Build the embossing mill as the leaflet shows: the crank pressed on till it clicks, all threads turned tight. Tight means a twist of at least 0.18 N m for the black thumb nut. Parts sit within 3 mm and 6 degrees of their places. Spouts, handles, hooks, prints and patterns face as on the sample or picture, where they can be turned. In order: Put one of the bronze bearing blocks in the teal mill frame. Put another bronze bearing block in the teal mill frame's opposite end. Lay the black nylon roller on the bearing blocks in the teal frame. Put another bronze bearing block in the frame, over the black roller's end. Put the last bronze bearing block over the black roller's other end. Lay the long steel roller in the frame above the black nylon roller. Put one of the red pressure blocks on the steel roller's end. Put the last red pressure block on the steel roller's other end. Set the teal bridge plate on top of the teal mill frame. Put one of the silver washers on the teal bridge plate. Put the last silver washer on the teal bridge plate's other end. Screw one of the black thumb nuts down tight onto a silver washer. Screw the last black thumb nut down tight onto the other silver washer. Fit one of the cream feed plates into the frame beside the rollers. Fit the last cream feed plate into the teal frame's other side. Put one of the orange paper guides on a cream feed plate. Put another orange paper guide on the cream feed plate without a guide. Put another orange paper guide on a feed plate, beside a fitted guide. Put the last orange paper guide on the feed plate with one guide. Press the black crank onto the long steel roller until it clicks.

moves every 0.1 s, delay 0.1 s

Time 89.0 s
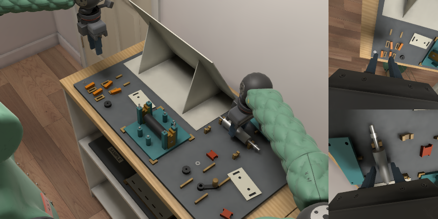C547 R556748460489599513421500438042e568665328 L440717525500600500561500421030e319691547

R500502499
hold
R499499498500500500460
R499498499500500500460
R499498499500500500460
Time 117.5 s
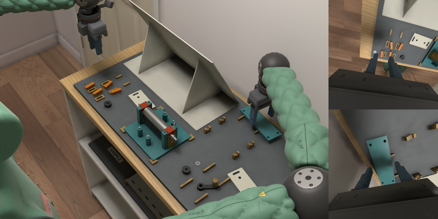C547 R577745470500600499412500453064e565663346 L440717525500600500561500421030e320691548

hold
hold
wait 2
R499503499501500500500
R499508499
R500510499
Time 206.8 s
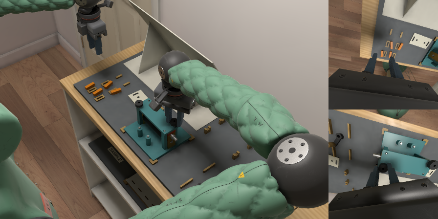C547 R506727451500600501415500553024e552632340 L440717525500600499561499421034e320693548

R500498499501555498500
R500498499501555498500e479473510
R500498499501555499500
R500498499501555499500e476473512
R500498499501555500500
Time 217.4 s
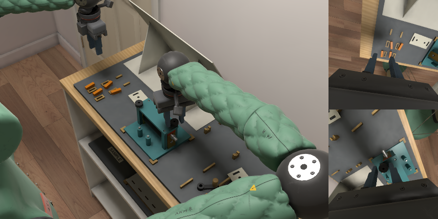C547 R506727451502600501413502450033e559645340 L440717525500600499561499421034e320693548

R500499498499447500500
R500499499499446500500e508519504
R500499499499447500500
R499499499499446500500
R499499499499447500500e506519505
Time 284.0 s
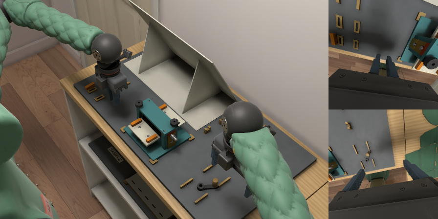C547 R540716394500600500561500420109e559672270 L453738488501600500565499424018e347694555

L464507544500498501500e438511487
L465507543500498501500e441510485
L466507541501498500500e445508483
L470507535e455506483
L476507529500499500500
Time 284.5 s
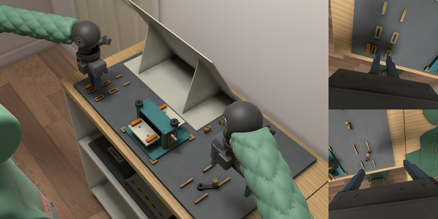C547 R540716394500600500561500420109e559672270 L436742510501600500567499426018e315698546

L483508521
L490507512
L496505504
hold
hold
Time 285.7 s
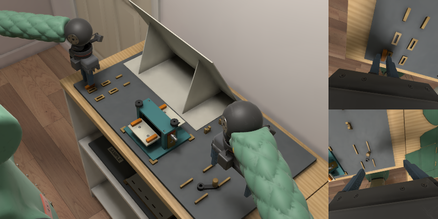C547 R540716394500600500561500420109e559672270 L431746517500600500568500427018e307700543

L501498498
hold
hold
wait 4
L500503499
L500507499
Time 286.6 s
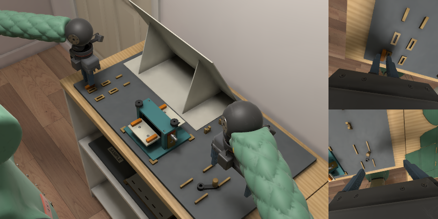C547 R540716394500600500561500420109e559672270 L431747517500600500568500427018e308700543

L500509498
L499509498
L499507499
hold
hold
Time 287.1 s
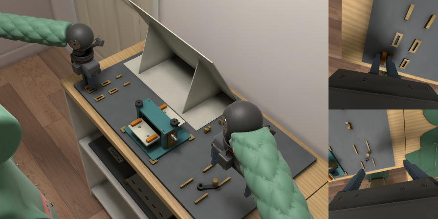C547 R540716394500600500561500420109e559672270 L431751517500600500568500427018e308701543

L500499498500500500482
hold
hold
L500498499
hold
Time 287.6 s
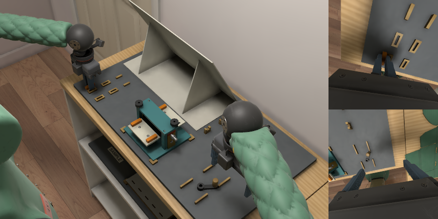C547 R540717394500600500561500420109e559672270 L431751516500600500568500427010e308701543

hold
L504491496
L510484491501501501500
L521480483
L530479477501501502500
L536479473501501502500e561489521
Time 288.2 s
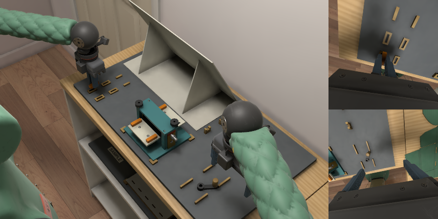C547 R540716394500600500561500420109e559672270 L437745512499600501568501426010e315700546

L539479470501501502500
L540479469501501501500
L540479469501502501500
L540478469501502501500e569487509
L539479470501501502500e568483505
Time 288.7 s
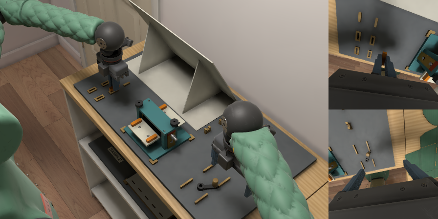C547 R540717394500600500561500420109e559672270 L458735497496600503566505425010e347694555

L539479470501501502500
L540479469
L540479469501501501500
L538479471501501502500
L539479470501502502500e563485488
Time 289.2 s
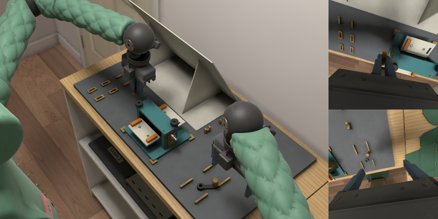C547 R540717394500600500561500420109e559672270 L479724481492600505564509424010e381685555

L539479471501502501500e559484485
L539479470501501501500e557482482
L539481470501501501500e552469478
L537491472501502501500e547472477
L533503475501502501500e543490481
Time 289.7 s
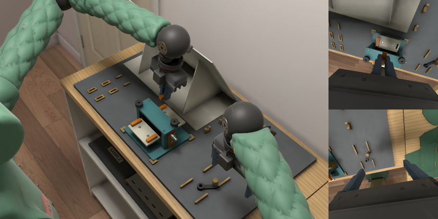C547 R541717394500600500561500420109e559672270 L501715466489599507562512422010e411673547

L521525484500501501500e532511489
L508540494
L500542501500500500500
L498536501
L498526499
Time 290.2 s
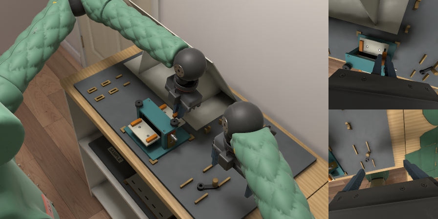C547 R541717394500600500561500420109e559672270 L509730460487599508560514421010e424676542

L498517499
L499508500
hold
hold
L498498500
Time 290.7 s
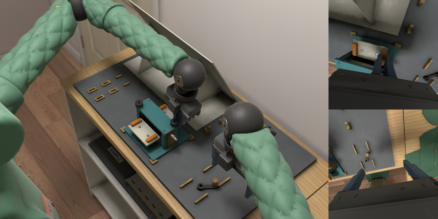C547 R541717394500600500561500420109e559672270 L509737460487599508560514421010e425681543

hold
hold
L498499501
L497499501
hold
hold
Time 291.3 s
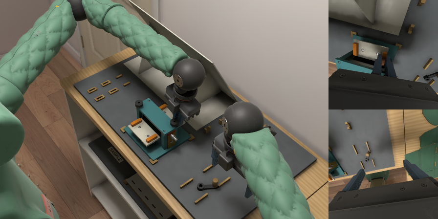C547 R541717394500600500561500420109e559672270 L508737460487599508560514421010e424681543

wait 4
L499499501
L499501501
L499502501
L500501500
hold
L500500500
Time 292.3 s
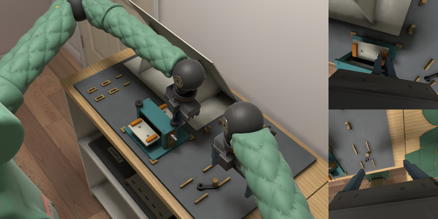C547 R541717394500600500561500420109e559672270 L508738461487599508560514421010e424681543

L499500500498500497500
L499501500496500493500
L498501501495500491500e485510508
L497501501495500492500
L498500500496500494500
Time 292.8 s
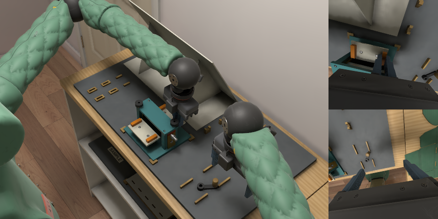C547 R540717394500600500561500420109e559672270 L508739461496600503561504421010e418684546

hold
hold
hold
hold
L498499500500500500510
L498499500500500500507
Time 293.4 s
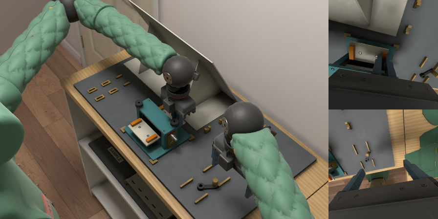C547 R541717394500600500561500420109e559672270 L508739461500600500561500421010e417685547

hold
hold
hold
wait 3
R494506505501503497500 L499490500
R488515510502507494460 L498480501
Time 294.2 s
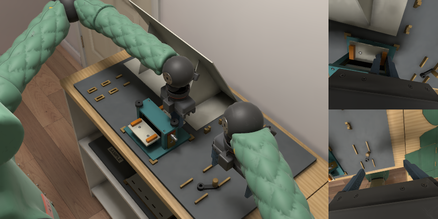C547 R541717394500600500560500420109e559672270 L508739461500600500561500421017e417684547

R481525516503512491460 L492470506
R477531520504515488460 L483467512e481486505
R473537523505517487460e513499539 L471471520e467490510
R473537522506517487460e513500543 L463481527500500500483e456497514
R476533520507515488462e513504542 L458489531
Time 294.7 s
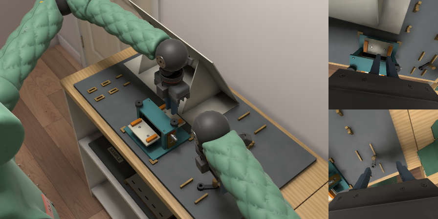C547 R532731402517598504541496409065e563671282 L502726465500600500561500421017e408679549

R481528516507513490500e511506538 L458492530
R488522510505509494500 L459495528
R493516505503505497500 L463499526
R496508502501502498500 L476511516
L491521504
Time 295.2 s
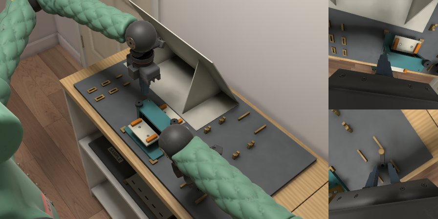C547 R523745409533594508522500402027e568673298 L481723481501600500561500421000e380681555

R500499499500500500500 L501522497
L503515495
L502507495
L500501497
hold
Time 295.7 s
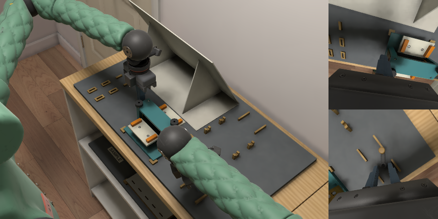C547 R523746410533594507521500402027e568673299 L480732481500600500561500421000e379686556

hold
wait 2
L500499499
L501499498
hold
hold
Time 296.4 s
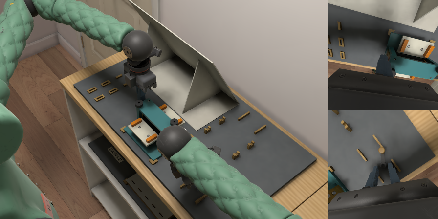C547 R523746410534594507521500402027e568673299 L480732481500600500561500421000e379686556

hold
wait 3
R500501500500500500497
R501502500500500500497
R501504499
R501505499
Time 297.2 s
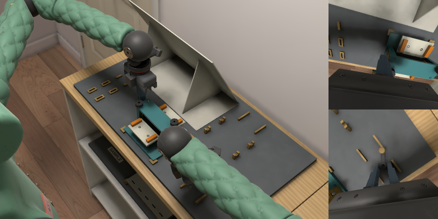C547 R523747410533594507522500402024e568674299 L480732481500600500561500421000e379686556

R503509500
R504511500
R503508500
R501504500
hold
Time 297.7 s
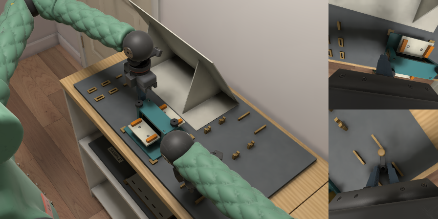C547 R525752410533594507522500402024e569677300 L480732481500600500561500421000e379686556

hold
R500498499500500500476
hold
hold
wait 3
R497492502505503503500
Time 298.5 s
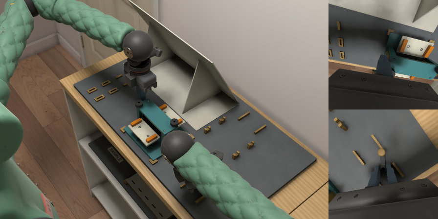C547 R525752410533594507522500402019e569677299 L480732481500600500561500421000e379686556

R496486506510506508500
R494484509515510512500e497509474
R493486512517512515500e497514473
R492487513517513517500e497518474
R492488514517513519500e496519475
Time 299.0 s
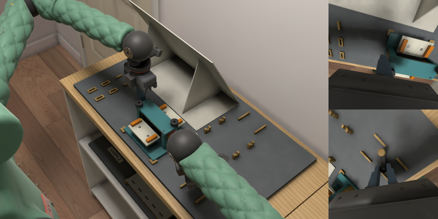C547 R523746414521595521507520402019e567680291 L480732481500600500561500421000e379686556

R492489515516512520500e496518478
R492489516516512521500
R491489516514512522500
R491489515513511522500
R491488515512511523500
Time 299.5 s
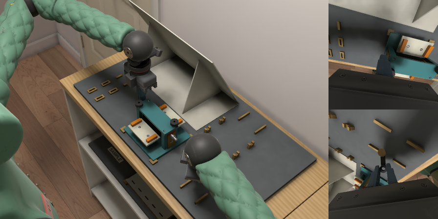C547 R519741422494589545474543413019e565689279 L480732481500600500561500421000e379686556

R491488515511510524500
R491488515509510525500e499517493
R492488515508509525500e499516496
R491489515508508526500e500519499 Le502501500
R491492515507506525500e501523500
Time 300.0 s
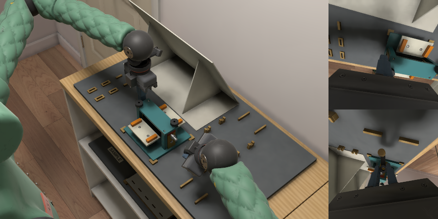C547 R514735431467568565438535430019e564700273 L480733481500600500561500421000e379686556

R491496515506505524500
R489506513504504521500
R489505512503502512500
R489503511
R493501507500500500500
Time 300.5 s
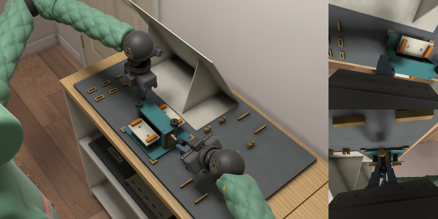C547 R510735438452549572424517437019e564708275 L480732481500600500561500421000e379686556

hold
hold
hold
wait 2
R498499500
hold
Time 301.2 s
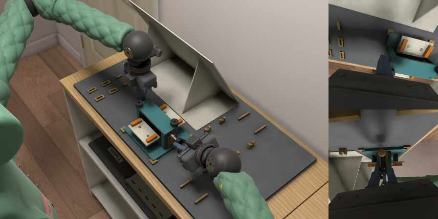C547 R509736439452549572424517437019e565708277 L480732481500600500561500421000e379686556

R498499500
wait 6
R500498499
R500498500
R498498502500500501500
R496499503
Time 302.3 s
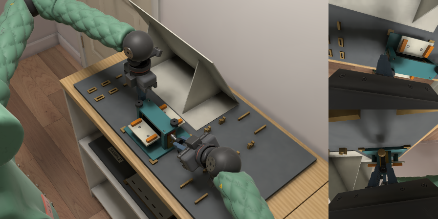C547 R509736440452549572424517437019e565708277 L480732481500600500561500421000e379686556

R497500502500500500500
R498500501
R498500501
R498500501503500502500
R497499501507500505500
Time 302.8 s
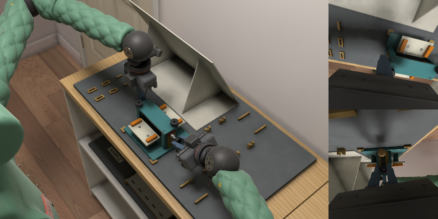C547 R508736441451549572424517437019e566708279 L480732481500600500561500421000e379686555

R497499501510500507500
R497499502509500507500
R498499502507500505500
hold
hold
